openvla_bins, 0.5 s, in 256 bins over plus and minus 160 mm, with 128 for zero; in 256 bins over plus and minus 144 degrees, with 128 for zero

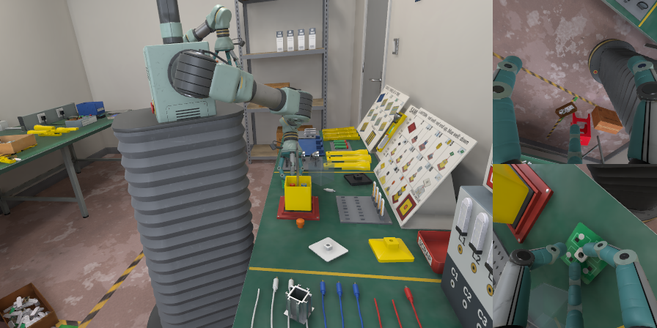R 181 53 1195, -2 97 -23, 4 23 97, 26, tips 0 -21 146, 18 11 146, -18 11 147. L -94 -448 1429, 8 93 37, 75 18 -63, 142, tips 0 82 147, 71 -41 147, -71 -41 147. Base. Camera 532, -8 -93 -37

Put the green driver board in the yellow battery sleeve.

128 131 129 128 128 128 38 128 132 129 125 126 129 132 126 129 128 128 128 128 128 128 255 128 128 128 128 128 128 128 128 128 128 128 128
